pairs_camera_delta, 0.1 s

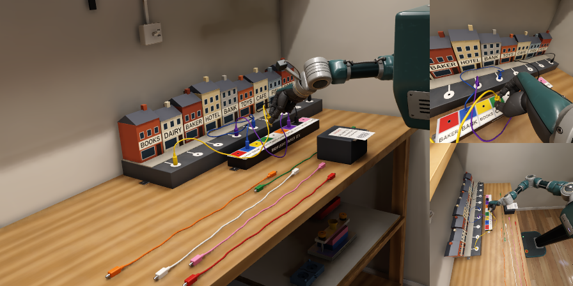R 178 -78 1541, -45 84 29, -11 -38 92, 1, tips 16 36 124, 17 57 126, 7 46 62, -10 43 56, -22 42 51. Base. Camera 550, -8 -94 -32

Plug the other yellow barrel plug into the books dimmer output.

position x=-9 y=+17 z=+2 rotation rx=-2.6 ry=+0.2 rz=+8.8 grip=-1 thumb thumb_x=+2 thumb_y=+15 thumb_z=-5 index index_x=+2 index_y=-16 index_z=-6 middle middle_x=+0 middle_y=-1 middle_z=+0 ring ring_x=+0 ring_y=+0 ring_z=+0 little little_x=+1 little_y=-1 little_z=+1 | base forward=+0 left=+0 turn_left=+0.0
